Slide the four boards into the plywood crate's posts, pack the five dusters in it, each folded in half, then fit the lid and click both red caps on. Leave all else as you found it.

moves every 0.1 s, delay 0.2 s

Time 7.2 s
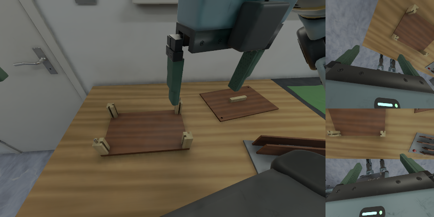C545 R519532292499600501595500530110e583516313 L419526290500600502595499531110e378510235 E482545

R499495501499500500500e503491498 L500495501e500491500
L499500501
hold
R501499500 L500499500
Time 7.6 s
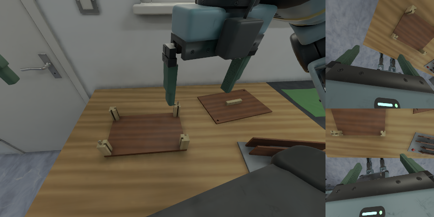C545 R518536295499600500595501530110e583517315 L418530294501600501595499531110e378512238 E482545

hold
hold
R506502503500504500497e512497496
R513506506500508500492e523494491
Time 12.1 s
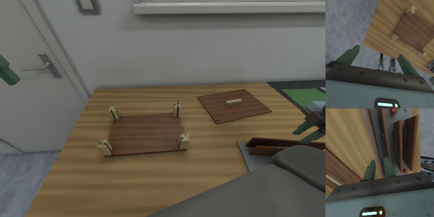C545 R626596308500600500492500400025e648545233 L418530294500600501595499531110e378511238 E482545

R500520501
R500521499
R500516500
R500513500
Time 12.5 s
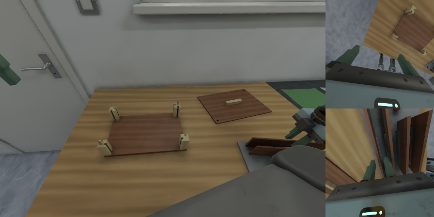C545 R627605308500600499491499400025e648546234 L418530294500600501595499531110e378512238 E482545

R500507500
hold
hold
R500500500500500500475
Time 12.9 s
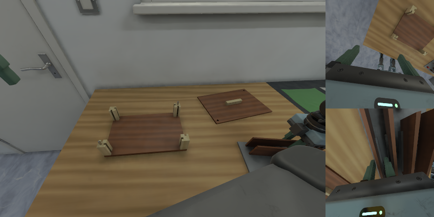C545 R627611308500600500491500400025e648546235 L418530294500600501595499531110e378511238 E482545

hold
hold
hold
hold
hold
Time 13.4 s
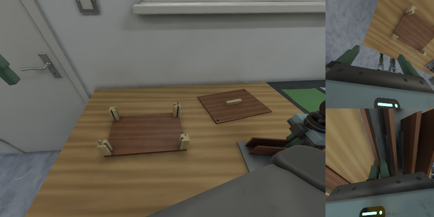C545 R627611308500600500491500400006e648546235 L418530294500600501595499531110e378511238 E482545

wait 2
R500489500
R500477500
R499466500e500502498
R499459500e500503500
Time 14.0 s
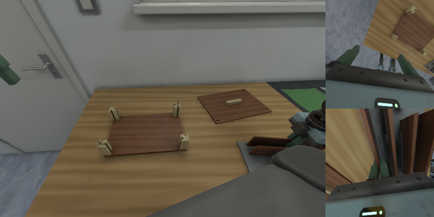C545 R627608308500600500491500400005e648545235 L418530294500600501595499531110e378511238 E482545

R499453501e500501505
R496453502e500500511
R484461508500499499500e500492520
R471471514e499488530
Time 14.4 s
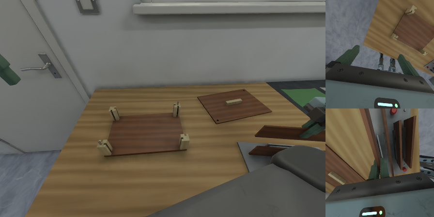C545 R626589309500600500491500400005e648546235 L418530294500600501595499531110e378512238 E482545

R461484518499499500500
R457493521500498500500
R455497521500498500500
R455496521500498500500
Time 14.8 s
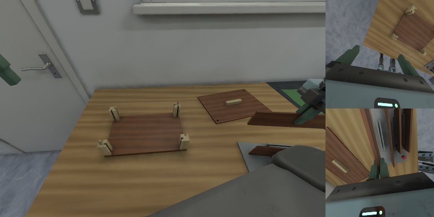C545 R612578315500600500493500400005e647543247 L418530294500600501595499531110e378512238 E482545

R455496521
R456496521500498500500
R456496521
R456496521501498501500
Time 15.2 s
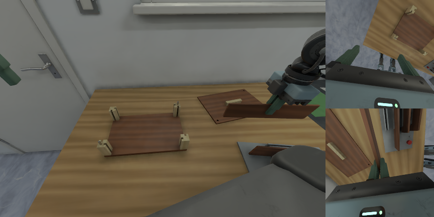C545 R593577324501600499495499400005e643542266 L418530294500600501595499531110e378512238 E482545

R456496522501498501500e476494540
R455496521500498500500
R455495521
R455497520501498500500
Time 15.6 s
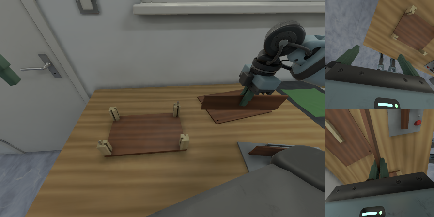C545 R573575334500600500498500400005e633540285 L418530294500600501595499531110e378512238 E482545

R455498518
R453499514500498500500
R452500511
R451501509e462495524
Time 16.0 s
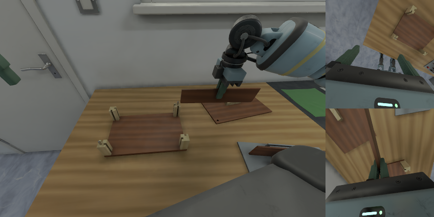C545 R553574342501600500501500400005e618538301 L418530294500600501595499531110e378512238 E482545

R451501507501499501500
R451501507501498501500
R451501507
R451501507500499500500
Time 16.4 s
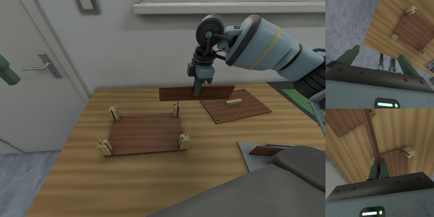C545 R531574346500600500503500400005e601537312 L418530294500600501595499531110e378511238 E482545

R451502507500498500500
R451502508
R452501508501499500500
R452501507501499500500
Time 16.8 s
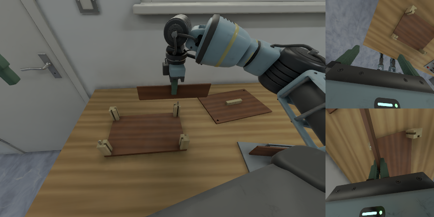C545 R509575349501600500505499400005e581536319 L418530294500600501595499531110e378511238 E482545

R451504507
R454509507500499501500
R466519505500499501500
R481527503
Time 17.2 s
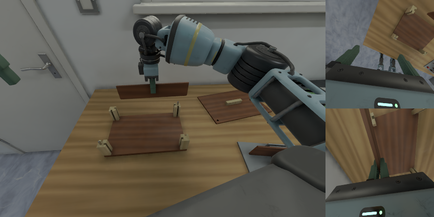C545 R488576352501600500506500400005e559535321 L418530294500600501595499531110e378511238 E482545

R493526502
R499520501
R501509500
R501502499500499500500
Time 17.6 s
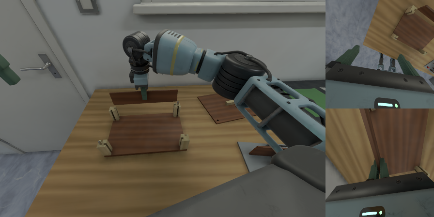C545 R480587353500600500507500400005e549540320 L418530294500600501595499531110e378511238 E482545

R500500500
R500500500
hold
R499502499
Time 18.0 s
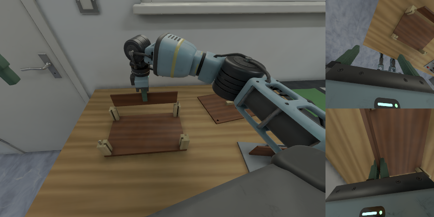C545 R481588353500600500508500400005e550541320 L418530294500600501595499531110e378511238 E482545

R498505499
R497506498501500501500
R498505499
hold
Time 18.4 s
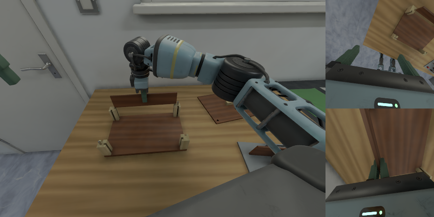C545 R480590353500600500508500400005e550542320 L418530294500600501595499531110e378511238 E482545

hold
hold
R500501500
R500502500
R500504499
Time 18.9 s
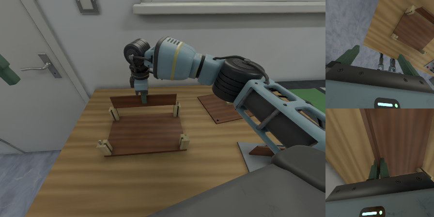C545 R480591353499600501508501400005e550543320 L418530294500600501595499531110e378511238 E482545

R500505499
R500506500
R500506500
R500505500
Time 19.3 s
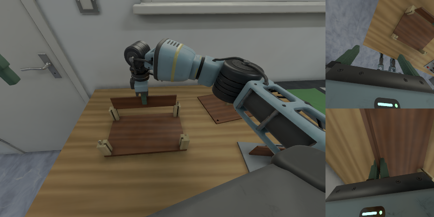C545 R480593353499600501508501400005e550543320 L418530294500600501595499531110e378511238 E482545

R500505500
R500505500
R500506500
R500506500
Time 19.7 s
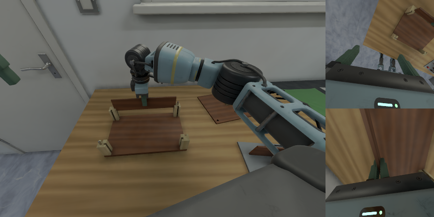C545 R480595353499600501508501400005e550545320 L418530294500600501595499531110e378511238 E482545

R500505500
R500505500
R500506500
R500506500
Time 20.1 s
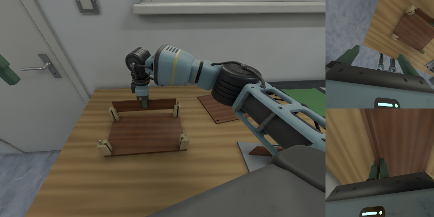C545 R480598353499600501508501400005e550546320 L418530294500600501595499531110e378511238 E482545

R500505500
R500505500
R500505500
R500505500
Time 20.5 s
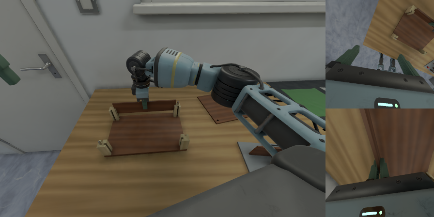C545 R480600353499600501508501400005e550547320 L418530294500600501595499531110e378511238 E482545

R500505500
R500506500
R500506500
R500505500
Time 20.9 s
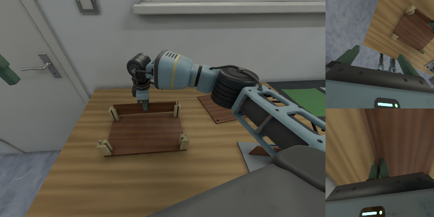C545 R480603353499600501508501400005e550548320 L418530294500600501595499531110e378511238 E482545

R500505500
R500505500
R500506500
R500506499
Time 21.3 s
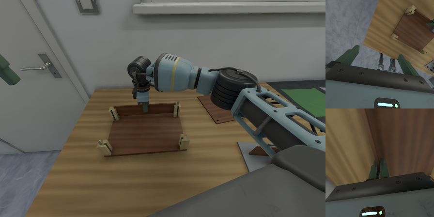C545 R480605353499600501508501400005e550550320 L418530294500600501595499531110e378511238 E482545

R500506499
R500505500
R500505500
R500505500
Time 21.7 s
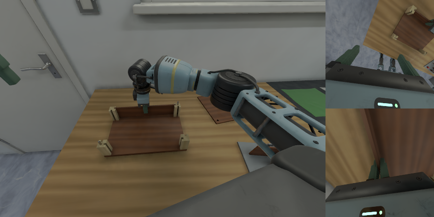C545 R480608353499600501508501400005e550551319 L418530294500600501595499531110e378511238 E482545

R500505500
R500500500
hold
hold
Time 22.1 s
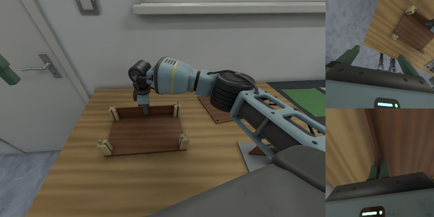C545 R480608353499600501508501400005e550552320 L418530294500600501595499531110e378512238 E482545

hold
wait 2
R500500500500500500519
hold
hold
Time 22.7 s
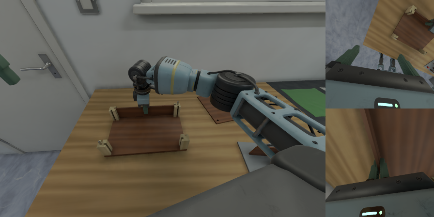C545 R480608353499600501508501400005e550552319 L418530294500600501595499531110e378511238 E482545

hold
hold
hold
R500498500
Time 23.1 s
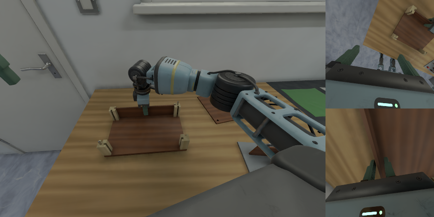C545 R480608353499600501508501400024e550552319 L418530294500600501595499531110e378511238 E482545

R500489500
R500477500
R501465500
R502458499
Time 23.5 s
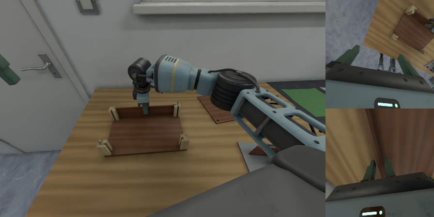C545 R480605353499600501508501400024e550551320 L418530294500600501595499531110e378511238 E482545

R511457497
R524462495
R537476492499501500500
R547490490
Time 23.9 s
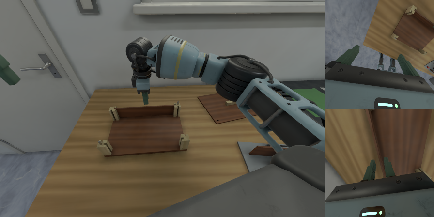C545 R483588352499600501508501400024e553542320 L418530294501600501595499531110e378511238 E482545

R550497489
R550498488499501499500
R550499488
R551500488499501500500
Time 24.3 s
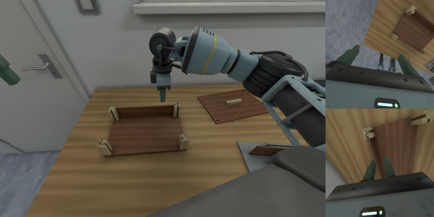C545 R503582347499600501507501400024e572540321 L418530294501600501595499531110e378512238 E482545

R551500488499501500500
R551499489
R550498489500501499500
R550498488500502499500
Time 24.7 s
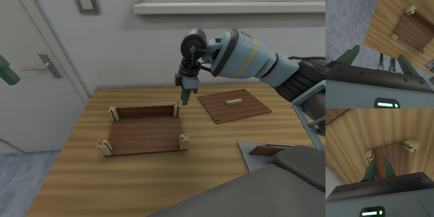C545 R525582342499600500505500400024e594542316 L418530294501600501595499531110e378512238 E482545

R550498488499502500500e542498473
R550499488e540496470
R550499487499501500500
R550499485
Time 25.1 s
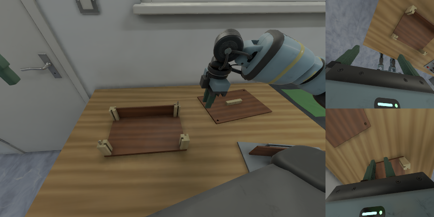C545 R548581337499600500503500400024e614542305 L418530294501600501595499531110e378512238 E482545

R547500483500502499500
R546501480
R546502477500502500500
R546502476499502500500
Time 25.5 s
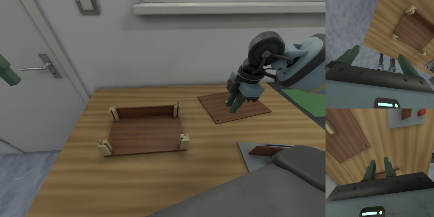C545 R569581330500600500500500400024e630542289 L418531294501600501595499531110e378512238 E482545

R545502475499502500500
R545503476500502500500
R545503476500502500500e516501449
R545502476500502500500e511504451
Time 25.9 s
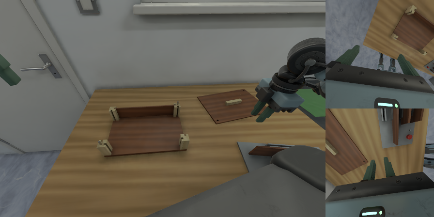C545 R589582320499600500497500400024e642542269 L418531294501600501595499531110e378512238 E482545

R545502476500502500500e507502452
R545502476500502499500e504501453
R545506476500502499500
R541511478500502500500
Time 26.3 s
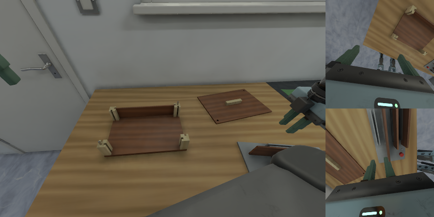C545 R610583309499600500494500400024e647543246 L418530294501600501595499531110e378512238 E482545

R530520484
R517528491
R507527496
R502519500500501500500e500503498
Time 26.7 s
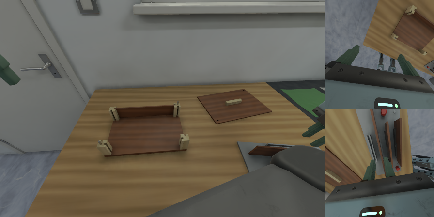C545 R625590301500600500492500400024e647543228 L418530294501600501595499531110e378512238 E482545

R500510501
hold
hold
hold
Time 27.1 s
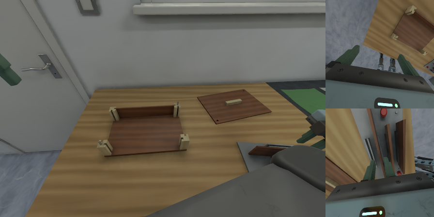C545 R626598300500600500492500400024e647544226 L418531294500600501595499531110e378512238 E482545

R499510499
R499521498
R500525498
R500523499e500502501
